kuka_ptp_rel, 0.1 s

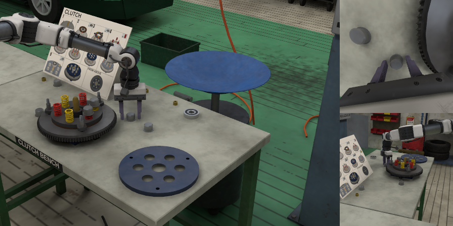R joints -44 80 104 86 -81 -76 75, 789 5 16, 0 0 -100, -87 49 0, 50. Torso joints 663. Base. Camera 63 -1258 820, 51 71 -48, 82 -57 1

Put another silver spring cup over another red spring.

GRIP(21.0)
